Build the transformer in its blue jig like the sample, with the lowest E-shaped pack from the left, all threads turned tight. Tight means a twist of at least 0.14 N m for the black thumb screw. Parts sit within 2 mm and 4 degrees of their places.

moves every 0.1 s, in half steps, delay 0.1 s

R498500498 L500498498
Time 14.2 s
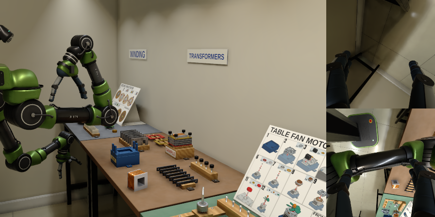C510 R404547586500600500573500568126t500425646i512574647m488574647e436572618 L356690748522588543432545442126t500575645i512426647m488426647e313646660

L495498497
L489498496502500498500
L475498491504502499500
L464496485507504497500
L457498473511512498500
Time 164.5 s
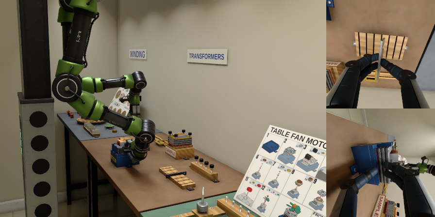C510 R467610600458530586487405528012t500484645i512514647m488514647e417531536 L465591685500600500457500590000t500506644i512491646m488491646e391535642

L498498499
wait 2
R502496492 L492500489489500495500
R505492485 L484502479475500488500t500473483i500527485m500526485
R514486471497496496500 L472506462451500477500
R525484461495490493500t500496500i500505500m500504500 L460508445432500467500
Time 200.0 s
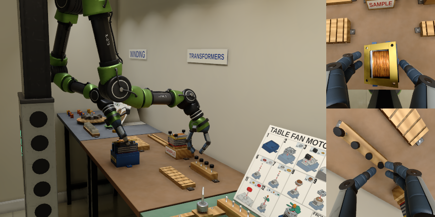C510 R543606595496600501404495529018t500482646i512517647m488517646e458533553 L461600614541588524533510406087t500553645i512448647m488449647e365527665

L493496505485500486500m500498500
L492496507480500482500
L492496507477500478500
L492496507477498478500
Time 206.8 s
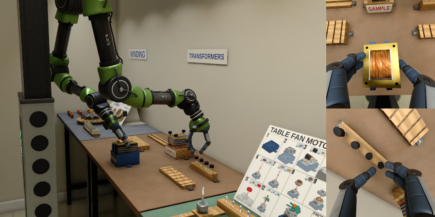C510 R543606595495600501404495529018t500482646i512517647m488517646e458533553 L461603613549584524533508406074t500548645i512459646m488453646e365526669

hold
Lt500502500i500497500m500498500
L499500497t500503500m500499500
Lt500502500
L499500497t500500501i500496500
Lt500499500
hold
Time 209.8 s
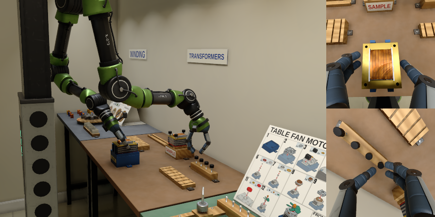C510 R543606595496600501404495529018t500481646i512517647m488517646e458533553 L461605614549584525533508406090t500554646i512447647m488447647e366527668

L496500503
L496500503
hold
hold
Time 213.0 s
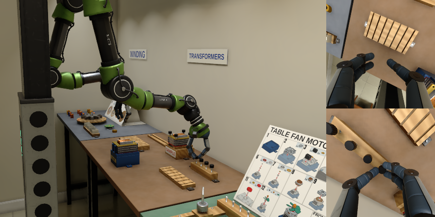C510 R544612595495600501404495529007t500488645i512513646m488513646e459533554 L450586675494598519568518429027t500522646i512478647m488478647e369530627

R498448499 L417488589466490497500t500499500i500501500m500501500
R498434499 L430490566471494495500t500499500i500501500m500501500
R498434499 L452494539482496496500t500495499i500504499m500504499
R498444499 Lt500501500i500501500m500501500
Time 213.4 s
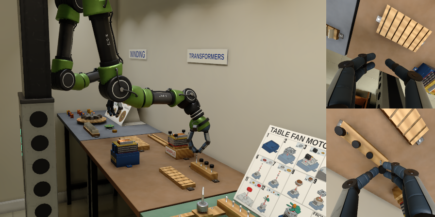C510 R544604595496600501404496529007t500488645i512513646m488513646e458533553 L437584688496600499572503431021t500519645i512481646m488480646e384532625

R498462499 Lt500496499i500504499m500504499
Lt500501500i500499500m500499500
Lt500496499i500503499m500503499
Lt500492497i500506498m500506498
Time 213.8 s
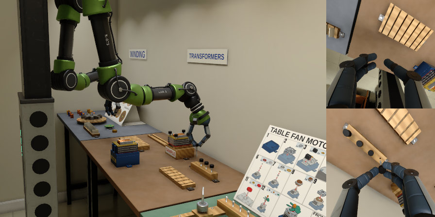C510 R544598595496600501404495529007t500488645i512513646m488513646e457533553 L435584690496600497573501431015t500516644i512483646m488483646e387533626

Lt500490497i500508498m500508498
Lt500505502i500498501m500498501
R494496499500498500500 Lm500496502
R479492503500490500500 Li500495502
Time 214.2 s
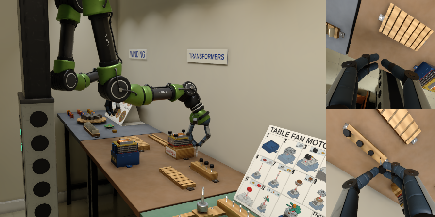C510 R544598595495600501404495529007t500488645i512513646m488513646e457533553 L435584690496600497573501431008t500512644i512487645m488487645e387533626

R454486509500480500500 Lm500498501
R421478517500464500500
R391468523500450500500
R368462530501438503500
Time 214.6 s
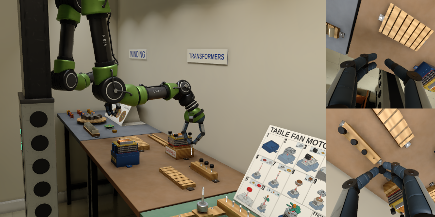C510 R536596597495600500401495516007t500488645i512513646m488513646e452534550 L435584690496600497573501431017t500518645i512484646m488484646e387533626

R356458531501432503500
R351456533501430503500
R351456533501430503500
R350456534500430504500
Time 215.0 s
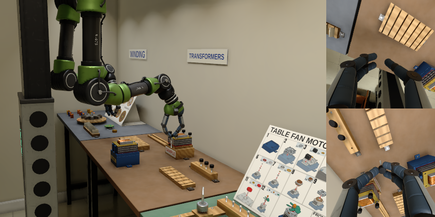C510 R512589602495600498403495478007t500488645i512513646m488513646e439535539 L435584690496600497573501431017t500518645i512484646m488484646e387533626

R350458534500430504500
R351462533500430504500
R362474529501434503500
R384494524501446503500
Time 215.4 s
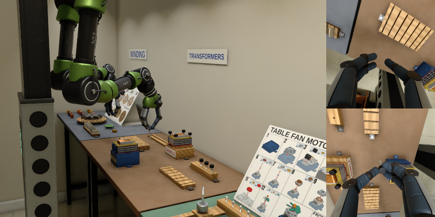C510 R485581609495600495422493438007t500488645i512513646m488512646e433532525 L435584690496600497573501431017t500518645i512484646m488484646e387533626

R414514518501460503500
R448526511501476503500
R475530506
R490524502t500510496i500489496
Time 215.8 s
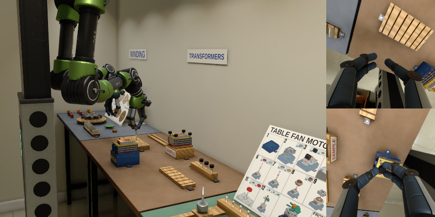C510 R474584611496600495434493425007t500488645i512513646m488512646e434532520 L435584690496600497573501431017t500518645i512484646m488484646e387533626

R496516500
R498508499
hold
hold
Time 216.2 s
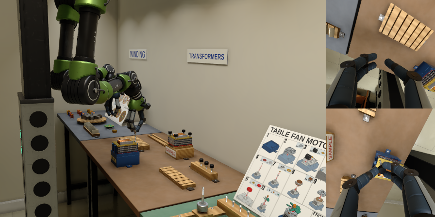C510 R474587611495600495435493425007t500488645i512512646m488512646e434531520 L435584690496600497573501431017t500518645i512484646m488484646e387533626

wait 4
R498500499
R498502499
hold
R498504499
R498504499
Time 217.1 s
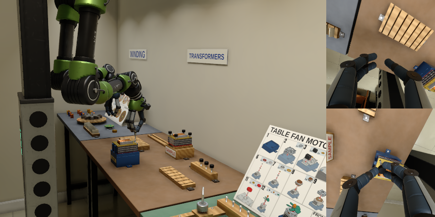C510 R473587611495600495435493425007t500488645i512512646m488512646e434531520 L435584690496600497573501431017t500518645i512484646m488484646e387533626

R498506499
R498508499
R498510499
R498510499
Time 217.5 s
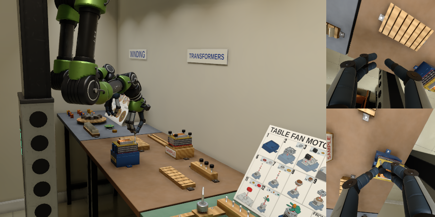C510 R473588611495600495435493425007t500488645i512512646m488512646e434531520 L435584690496600497573501431017t500518645i512484646m488484646e387533626

R500508500
R500506500
hold
hold
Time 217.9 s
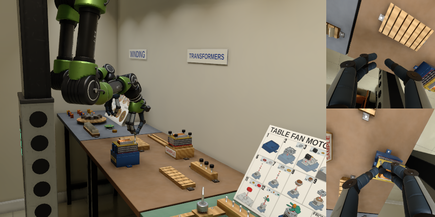C510 R473589611495600495435493425007t500488645i512512646m488512646e434531520 L435584690496600497573501431017t500518645i512484646m488484646e387533626

R499502497
R499498497
R499492497
R498484499
R498476499
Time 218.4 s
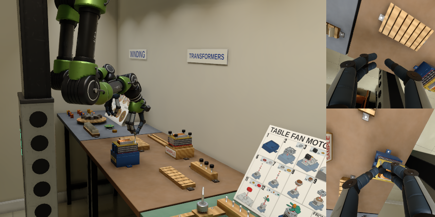C510 R473589611495600495435493425007t500488645i512512646m488512646e434531520 L435584690496600497573501431017t500518645i512484646m488484646e387533626

R498470499
R502464496500502500500
R506458492500506500500
R522458477500522500500
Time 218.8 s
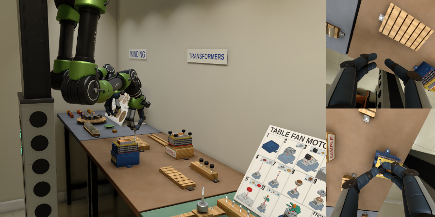C510 R474584611495600495434493425007t500488645i512512646m488512646e434531520 L435584690496600497573501431017t500518645i512484646m488484646e387533626

R541462460500540500500
R567474435499564497500
R588486414499586497500
R602494398499600497500
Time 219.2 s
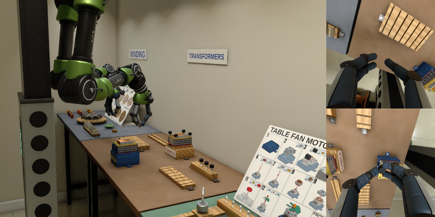C510 R481578604494600496418493444007t500488645i512512646m488512646e431531520 L435584690496600497573501431017t500518645i512484646m488484646e387533626

R609498393499606497500
R613500390499608497500
R615500391497610496500
R608500395497606496500
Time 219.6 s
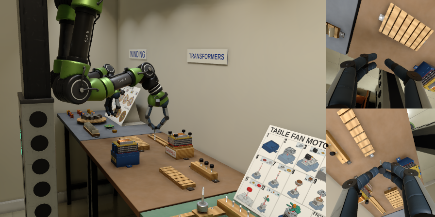C510 R499578587493600501400493500007t500488645i512512646m488512646e425531524 L435584690496600497573501431017t500518645i512484646m488484646e387533626

R601498402497598496500
R581500419497578496500
R560500440497558496500
R534500466498534499500
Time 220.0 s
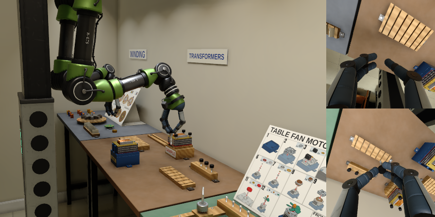C510 R515578572495600503414494551007t500488645i512512646m488512646e428533535 L435584690496600497573501431017t500518645i512484646m488484646e387533626

R515498483498516499500
hold
hold
hold
L506502483500502500500t500504500i500496500m500495500
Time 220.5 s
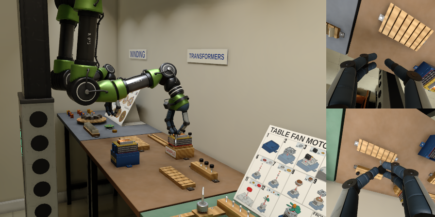C510 R519578568496600503420495560007t500488645i512512646m488512646e431534537 L435584690496600497573501431017t500518645i512484646m488484646e387533626

L515502460500506500500t500513500i500487500m500487500
L528506423501512498500t500520500i500480500m500480500
L540508393501516498500t500525500i500475500m500475500
L550510369502518496500t500526500i500473500m500473500
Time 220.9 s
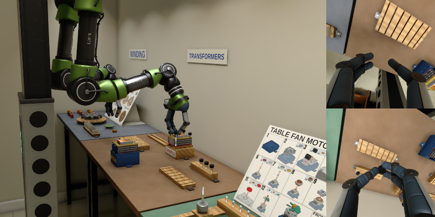C510 R519578569496600503420495559007t500488645i512512646m488512646e431534537 L438585685496600497571501429039t500529646i512473647m488473647e384532624

L554510355500520496500t500519500i500480500m500480500
L558510348500520496500
L559510346500522496500
L559512346500522496500
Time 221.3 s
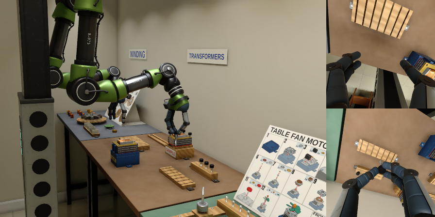C510 R519578568496600503420495559007t500488645i512512646m488512646e431534537 L447587662496600499562501422091t500555646i512447647m488447647e370529623

L559512346500522496500
Rm500489495 L559512344498520495500
L559510349498520495500
L551510367498518495500
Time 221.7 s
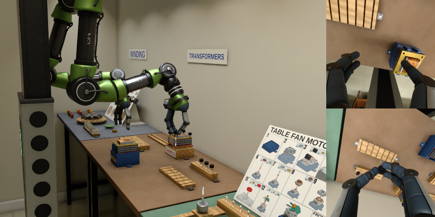C510 R518578568496600503420495559007t500488645i512512646m488512646e431534537 L457589637498600501552502415093t500556646i512445647m488445647e363529638

L540506393497514496500
L526504428499510497500
L515502459
hold
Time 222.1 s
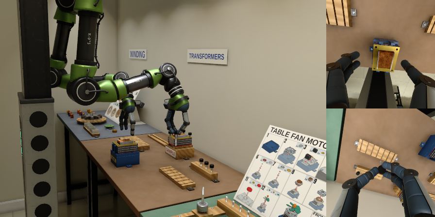C510 R519578568496600503420495559007t500488645i512512646m488512646e431534537 L464590617500600501544501410093t500556646i512445647m488445647e372532648

hold
L498500499498500499500
hold
hold
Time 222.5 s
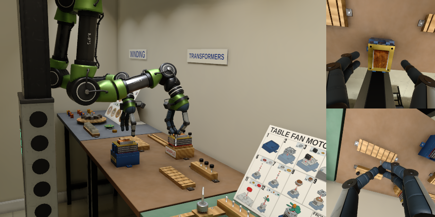C510 R519578568496600503420495559007t500488645i512512646m488512646e431534537 L465590616500600500543500410093t500556646i512445647m488445647e372532648

hold
L498508499
L498520499
L498536499
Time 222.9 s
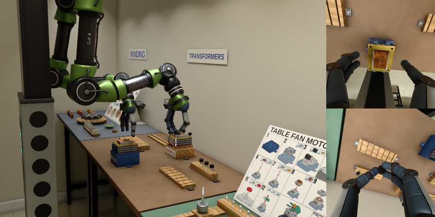C510 R519578568496600503420495559007t500488645i512512646m488512646e431534537 L465592616500600500543500410093t500556646i512445647m488445647e372532648

L500548500
L500552500
L497550501
L497542501
